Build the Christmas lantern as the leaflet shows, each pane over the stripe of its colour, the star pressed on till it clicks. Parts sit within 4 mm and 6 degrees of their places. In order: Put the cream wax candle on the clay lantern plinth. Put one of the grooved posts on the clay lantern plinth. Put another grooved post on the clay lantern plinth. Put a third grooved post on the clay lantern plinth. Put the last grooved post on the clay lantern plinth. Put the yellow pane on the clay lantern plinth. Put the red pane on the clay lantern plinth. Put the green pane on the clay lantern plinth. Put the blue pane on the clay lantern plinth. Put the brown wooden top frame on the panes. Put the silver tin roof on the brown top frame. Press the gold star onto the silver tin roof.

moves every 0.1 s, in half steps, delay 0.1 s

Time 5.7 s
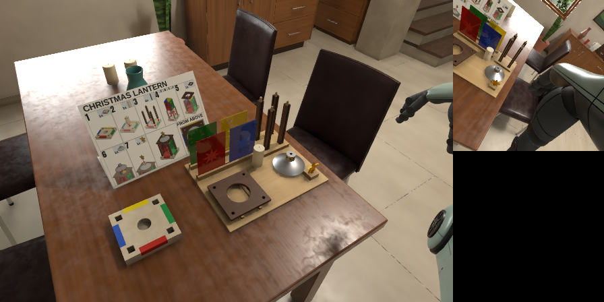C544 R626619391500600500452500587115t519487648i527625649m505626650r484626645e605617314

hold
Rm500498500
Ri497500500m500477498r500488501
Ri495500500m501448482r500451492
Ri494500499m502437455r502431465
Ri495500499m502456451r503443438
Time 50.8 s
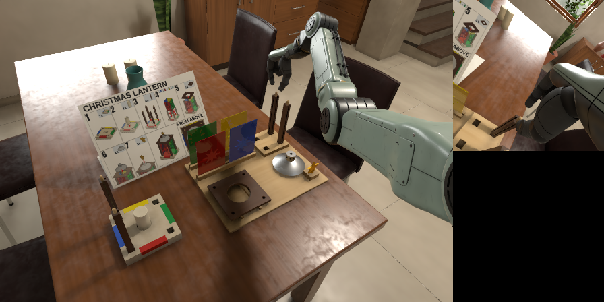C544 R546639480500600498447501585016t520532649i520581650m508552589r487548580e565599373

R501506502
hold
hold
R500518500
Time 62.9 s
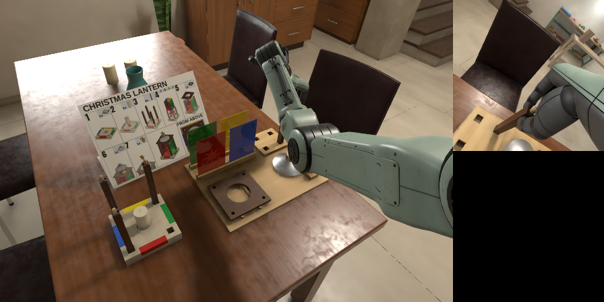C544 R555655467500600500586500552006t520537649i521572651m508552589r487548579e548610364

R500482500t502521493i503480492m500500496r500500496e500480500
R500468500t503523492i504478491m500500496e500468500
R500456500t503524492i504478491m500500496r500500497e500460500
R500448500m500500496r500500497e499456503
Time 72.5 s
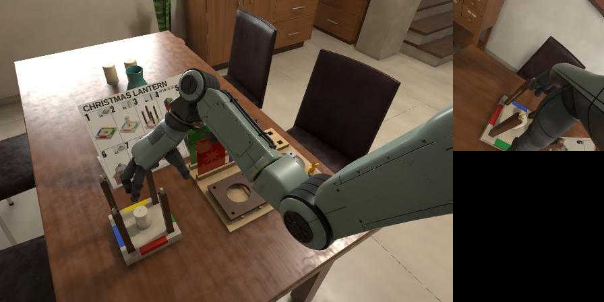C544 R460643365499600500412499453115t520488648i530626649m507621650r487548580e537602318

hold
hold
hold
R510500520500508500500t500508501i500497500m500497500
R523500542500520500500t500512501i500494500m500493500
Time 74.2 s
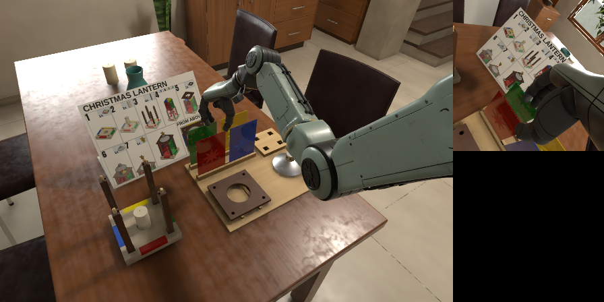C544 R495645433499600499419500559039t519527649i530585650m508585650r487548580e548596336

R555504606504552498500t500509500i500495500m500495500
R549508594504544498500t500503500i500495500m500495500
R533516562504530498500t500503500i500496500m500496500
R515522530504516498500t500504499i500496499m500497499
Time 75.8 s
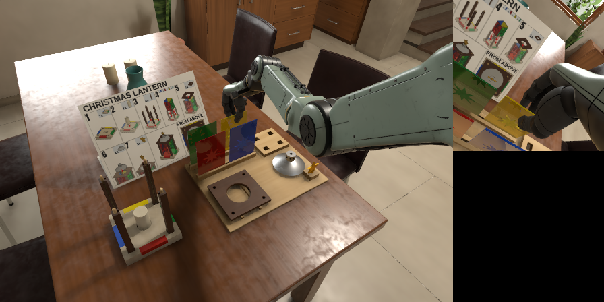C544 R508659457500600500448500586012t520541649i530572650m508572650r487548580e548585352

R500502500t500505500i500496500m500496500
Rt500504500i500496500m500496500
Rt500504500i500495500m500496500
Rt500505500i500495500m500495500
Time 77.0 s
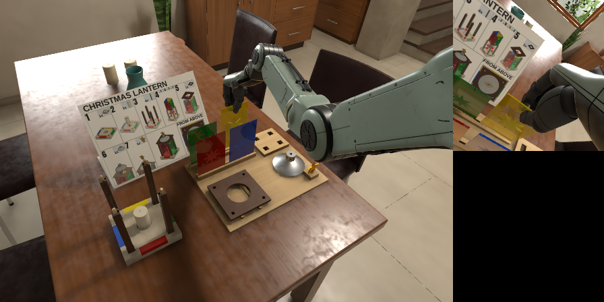C544 R507646457500600501448499586000t520548648i531566650m508565649r487549574e548587350

R488374477i498493497r500501497
R479378462r500501497
R468386445
R456408421500500500500r500501497
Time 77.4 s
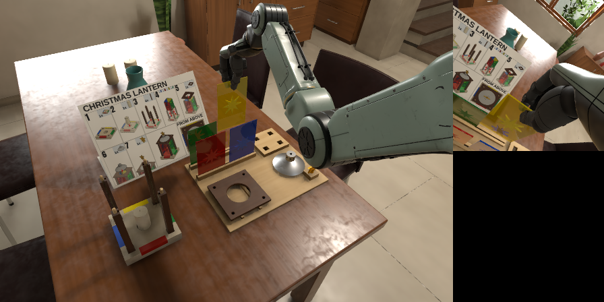C544 R505623452500600501449499586000t520548648i530565650m508565650r487549571e547588348

R447434403
R439458392
R429474390498498501500r500502499
R419482395
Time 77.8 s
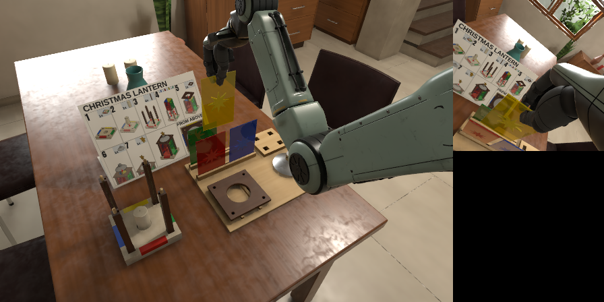C544 R494607432499600503449497586000t520548648i530565650m508565650r487550568e542594338

R411484403498500501500
R403484410500500500500
R397482415
R391482420
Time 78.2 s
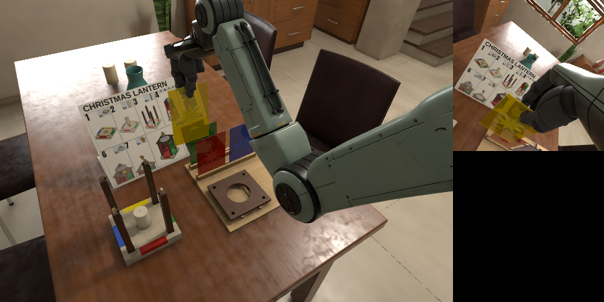C544 R472603408499600504449496586000t520548648i530565650m508565650r487552567e535598327

R389482426501500502500
R388482433
R388482437501498502500
R400486447
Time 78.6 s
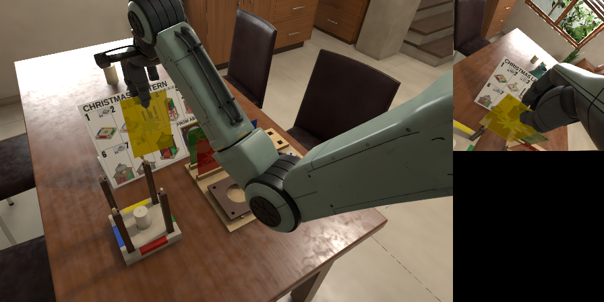C544 R448599392498600504449495586000t520548648i530565650m508565650r487552567e522595322

R417490459
R445502474
R473516487
R493524495
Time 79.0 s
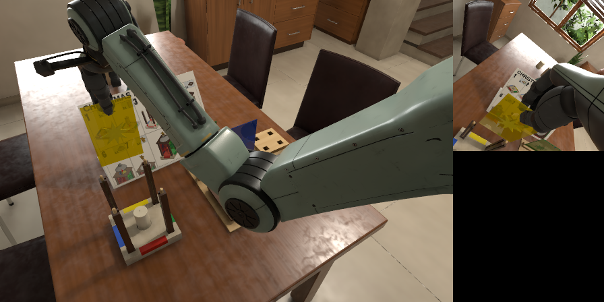C544 R432598384498600504448495585000t520548648i530565650m508565650r487552567e512591319

R499526498502500504500
R500518500
R500508500
R502504499
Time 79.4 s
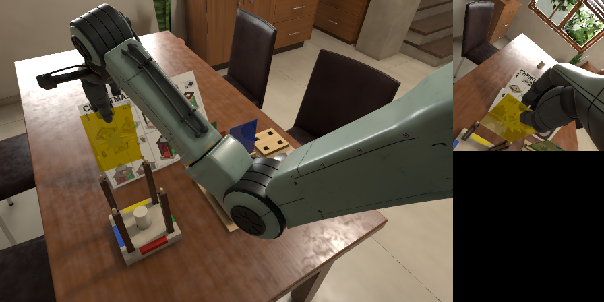C544 R431603383497600505448494585000t520548648i530565650m508565650r487552567e514593317

hold
hold
hold
hold
R498500501499498498500
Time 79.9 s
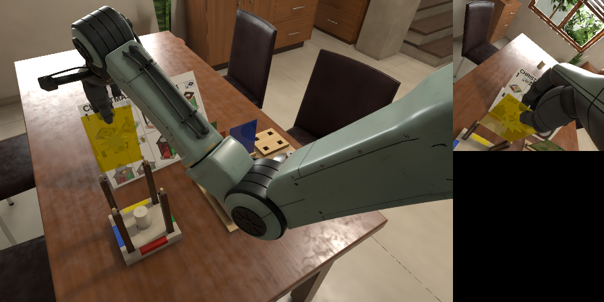C544 R431603383497600505448494585000t520548648i530565650m508565650r487552567e514593317

R498500501501496497500
R501500502
R501502502
R500510500
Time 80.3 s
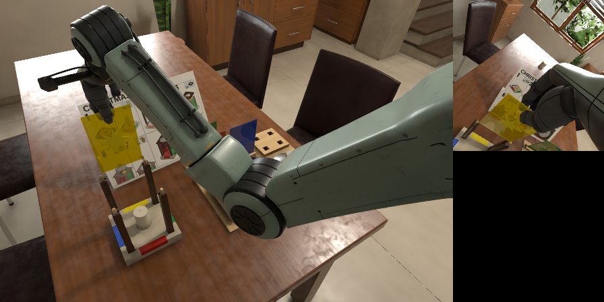C544 R431603384498600505447494584000t520548648i530565650m508565650r487552567e514593317

R500518500
R502520499
R502518499
R500518500
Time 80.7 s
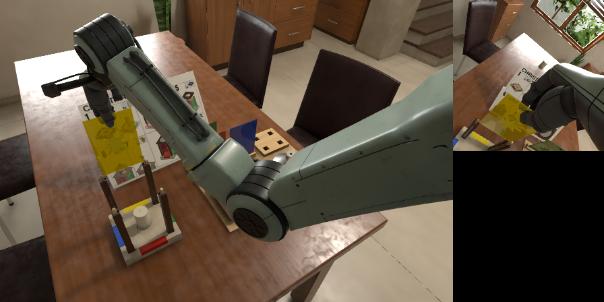C544 R431607384498600505447494584000t520548648i530565650m508565650r487552567e515594317

R500518500
R500518500
R500514500
R500506500
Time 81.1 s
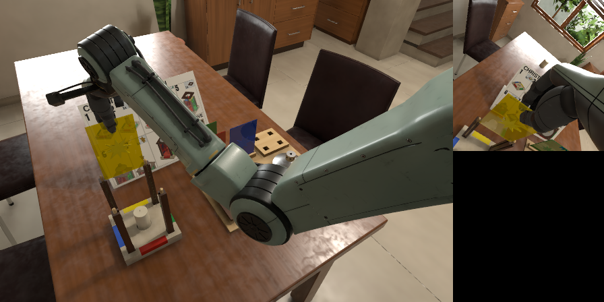C544 R431611384498600505447494585000t520548648i530565650m508565650r487552567e516595316

hold
hold
R499514498502498499500
R498534496
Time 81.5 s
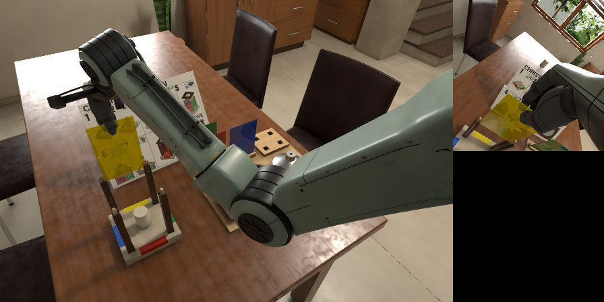C544 R431612384498600505447494584000t520548648i530565650m508565650r487552567e517595315

R498550496501500497500
R498560496
R499578498
R500594500
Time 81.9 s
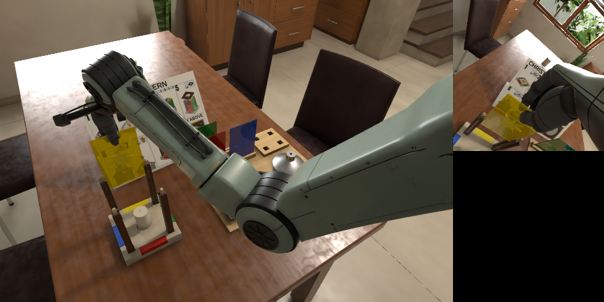C544 R431620383499600506446494584000t520548648i530565650m508565650r487552567e519597313

R500600500
R500596500
R502578499
R502558499
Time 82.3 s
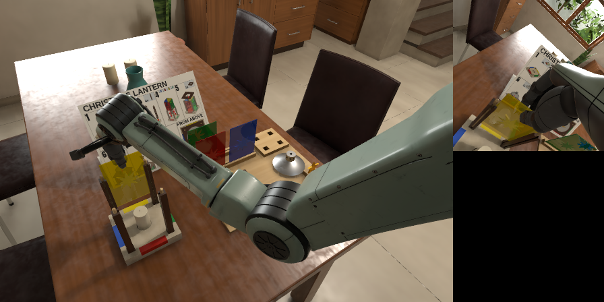C544 R430643383500600506446495584000t520548648i530565650m508565650r487552567e523599311

R500540500
R502528499
R502514499
hold
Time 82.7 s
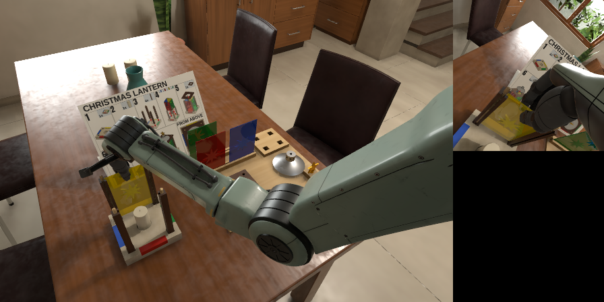C544 R431653383500600506446495584000t520548648i530565650m508565650r487552567e524600310

hold
Rt501510497i499494498m500495498
R500498500t500503499i500498499m500498499
Rt500499500i500501500m500501500
hold
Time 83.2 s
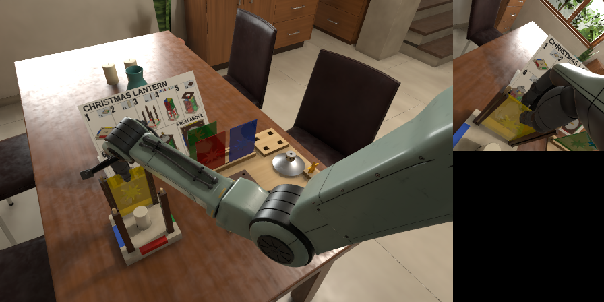C544 R431654383499600506446494584000t520547649i531566650m508566650r487552567e524600310

R500496500i500501500m500501500
R500490500t500500499i500501500m500501500
R500476500t500497500i500503500m500503500
R503460501t500493500i500506500m500506500r500498503
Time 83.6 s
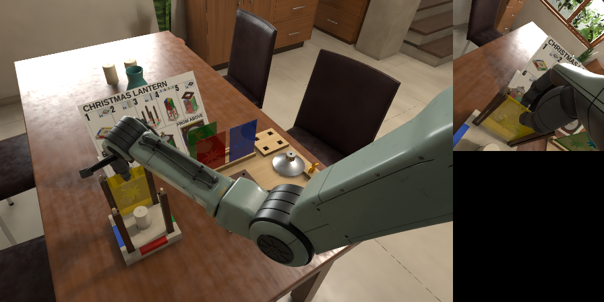C544 R431652383499600506446494584002t520546648i531568650m508568650r487552567e524600310

R511440508r500497507
R525430519t500498500i500501500m500501500r500497508
R554448540497500499500t500498500i500502500m500502500r500499507
R580476563t500498500r500500505
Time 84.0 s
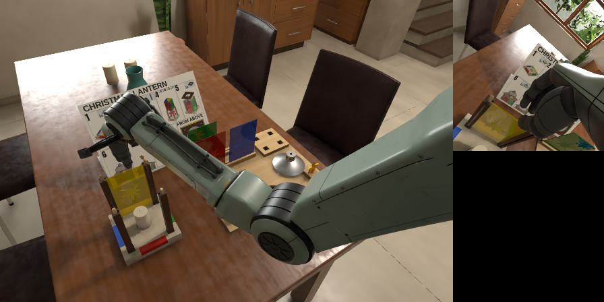C544 R433641385499600507446494584013t519540648i531573650m508572650r487549574e524600311

R596500575496502500500
R601514577r500500502
R601518577497502499500
R601520577496502497500
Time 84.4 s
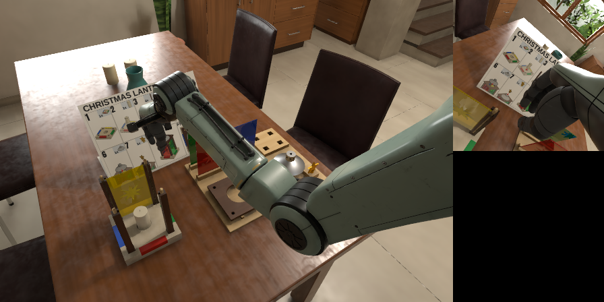C544 R456640403499600504447496585017t519538648i531574650m508574650r487549579e533602316

R600520575497502499500
R600518575497502499500
R596520571497502499500
R584522565
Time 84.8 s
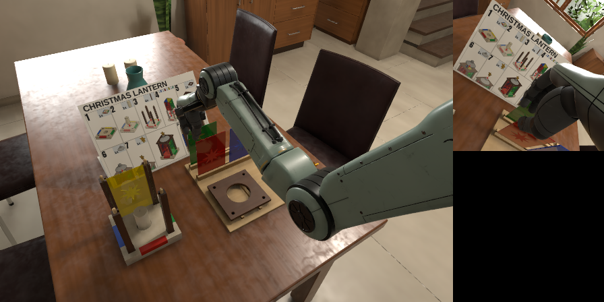C544 R477644419500600501448499585017t519538648i531574650m508574650r487549579e540602322

R555526544
R528528520499502498500
R509518504
hold
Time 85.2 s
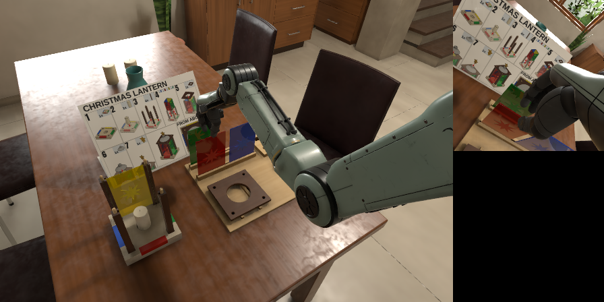C544 R488650427500600499449501586017t519538648i531574650m508574650r487549579e544601327

R500500500
hold
R500502500
R500514500
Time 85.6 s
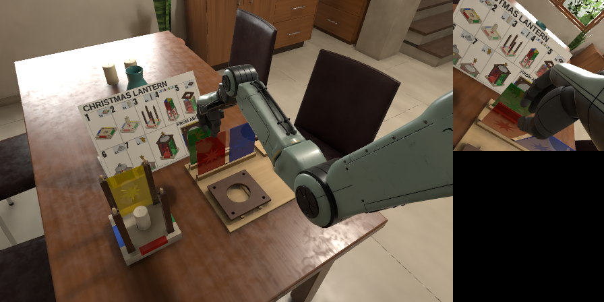C544 R488650428500600500449500586017t519538648i531574650m508574650r487549579e544601327

R500528500
R500534500
R500534500t500501500i500499500m500498500
R500530500t500504500i500496500m500495500
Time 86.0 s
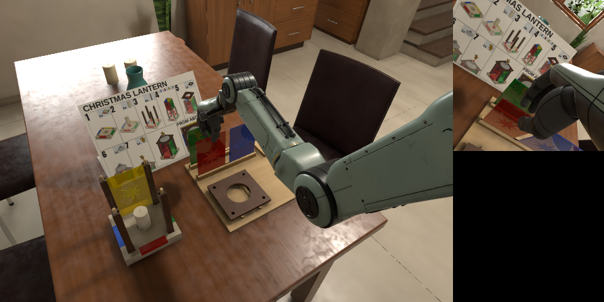C544 R488656428500600500449500586017t519538648i531574650m508574650r487549579e544601327

R500522500m500495500
R500512500t500504500i500496500m500495500
Rt500504500i500496500m500495500
Ri500496500m500495500
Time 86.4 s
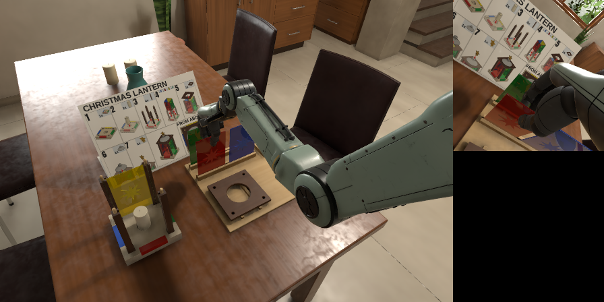C544 R488660428500600500449500586007t520543648i531570650m508568650r487549579e544601327

Rt500504500i500495500m500495500
Rt500504500i500495500
R500498500t499500500i500497500m500498499
R500492500t500506498i499499499m500496498r500500499
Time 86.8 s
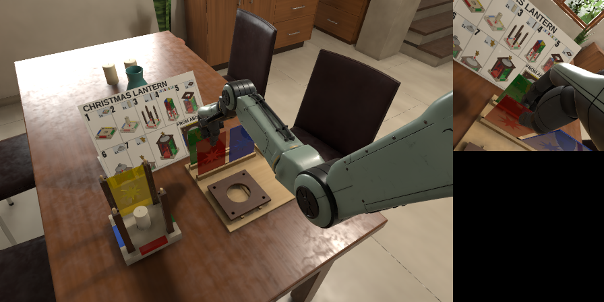C544 R488660428500600500449500586000t520545649i531564650m508564651r487549579e544601327

R500478500t501512496i499497498m499494497r500500496
R499458498t502516494i499495497m499492496
R496426493i499495498r500500496
R490400485i499494498m499491496r500500497
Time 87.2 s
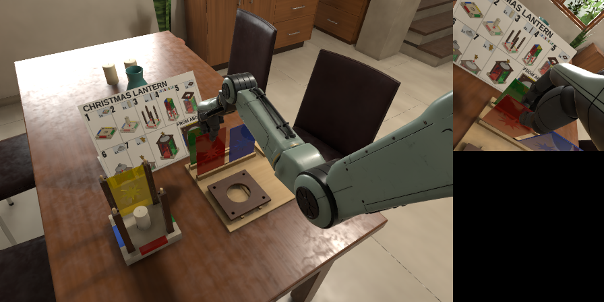C544 R488653427500600500449500586000t520547648i531564649m508564650r487549576e544601326

R479390466500498500500r500500497
R470394448500498500500r500501497
R459406431500500500500
R451416419500500500500r500501497
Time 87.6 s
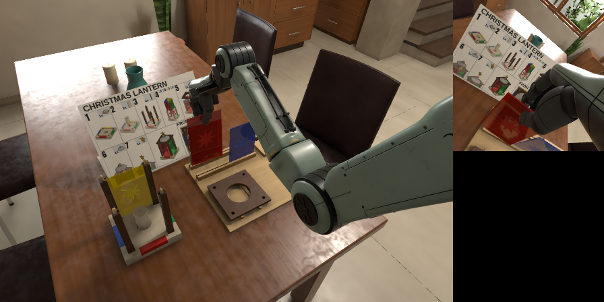C544 R483630419500600502448498586000t520547648i531564649m508563650r487550572e543601324

R446430411
R442440406500500500500r500501497
R439446401500498500500
R438450399500498500500
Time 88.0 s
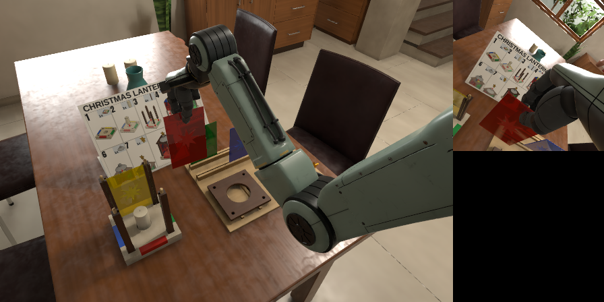C544 R471615399499600503448497586000t520547648i531564649m508563650r487551568e538603317

R438454399
R438454399500500500500
R438452399
R439454401500498500500
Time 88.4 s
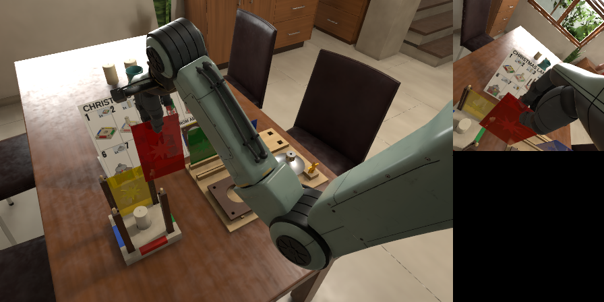C544 R459606379499600504448496585000t520547648i531564649m508563650r487551568e532603311

R446462415
R459474431500500500500
R473494455500500500500
R487510478
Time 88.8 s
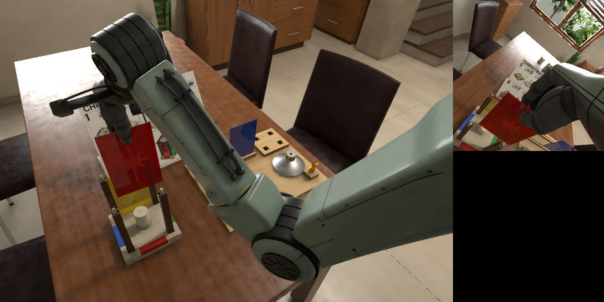C544 R447598359498600506448494585000t520547648i531564649m508563650r487551568e524602305

R496522493
R499524498
R500516500
R499508498
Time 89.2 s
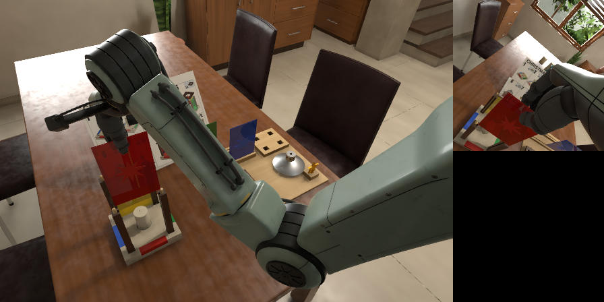C544 R446603358499600505447495585000t520547648i531564649m508563650r487551568e525603303

hold
R500500500
hold
hold
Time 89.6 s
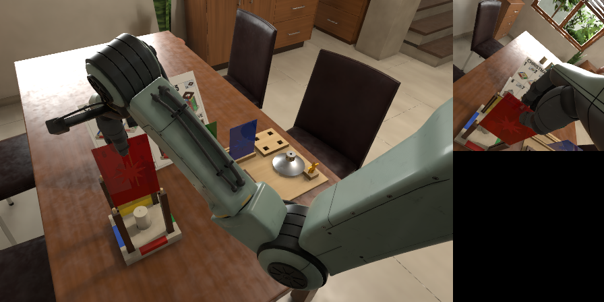C544 R446603358499600505447495585000t520547648i531564649m508563650r487551568e526603303

R500500500
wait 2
R499500503503496501500
R497500504503494501500
R499500503503492501500
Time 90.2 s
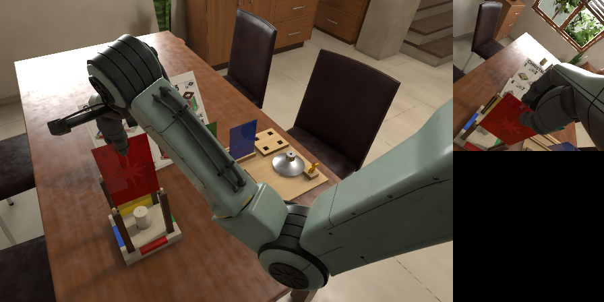C544 R446603358498600506446494584000t520547648i531564649m508563650r487551568e526603303

R499500503503492501500
R499500503501496502500
R501502502
R501510502
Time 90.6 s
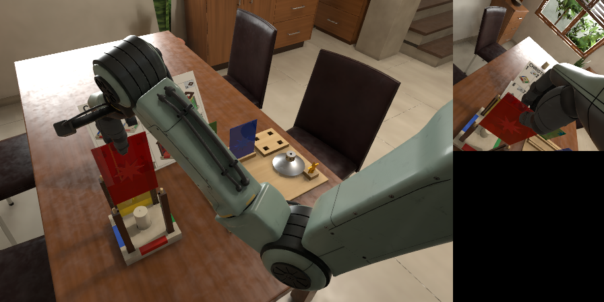C544 R446603359497600507443492581000t520547648i531564649m508563650r487551568e527603303

R500518500
R500520500t500514496r500501500
R500518500
R502510499
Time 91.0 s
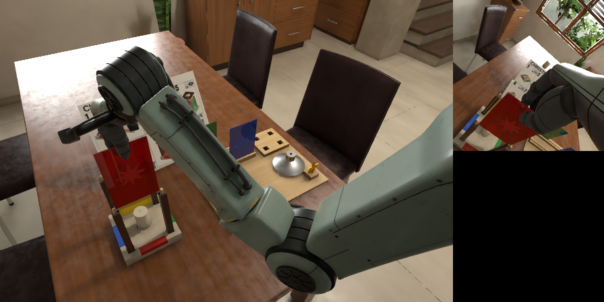C544 R446607359497600507443492581000t520546648i531564649m508563650r487552568e529604302

hold
hold
R501500497
R501502497
R502502499
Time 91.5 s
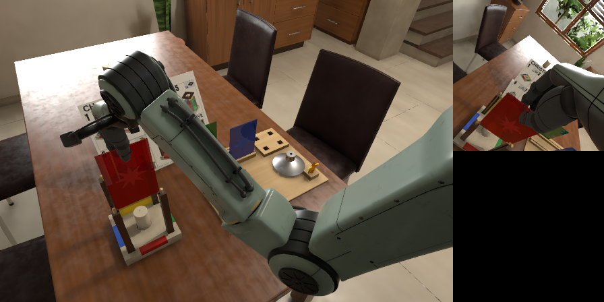C544 R446608358497600507443492582000t519547649i531564650m508563650r487552568e530605301

R502504499500502500500
R500508500
R500514500
R500516500
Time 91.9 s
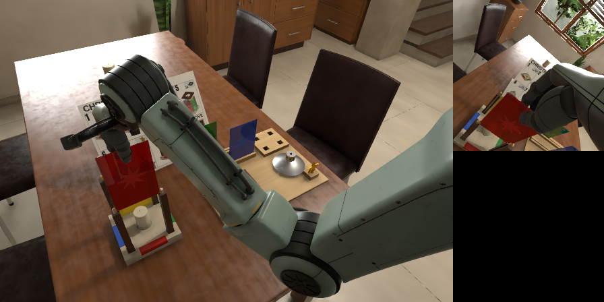C544 R446609358497600507443492582000t519547649i531564650m508563650r487552568e531605301

R500514500
hold
hold
hold
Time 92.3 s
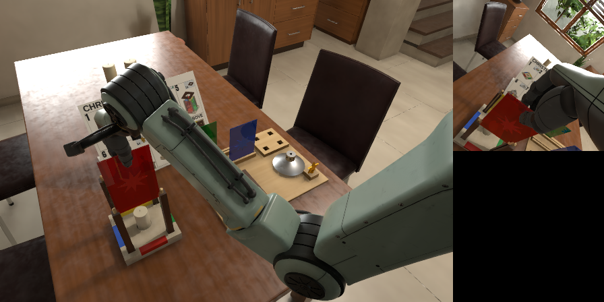C544 R446612358497600507443492582000t519547649i531564650m508563650r487552568e532606300

R501516497
R503534496503500501500
R503550496
R501560497
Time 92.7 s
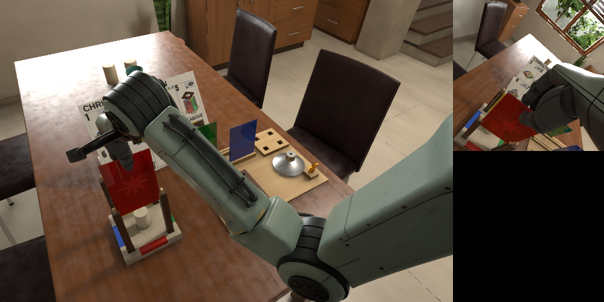C544 R446616358497600508443492582000t519547649i531564650m508563650r487552568e534606299

R500580500
R500594500
R502600499
R502594499
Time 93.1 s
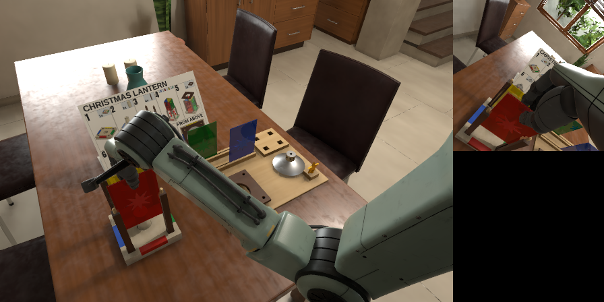C544 R446633358497600508443492582000t519547649i531564650m508563650r487552568e541609296

R502578499
R500558500
R500542500
R500528500
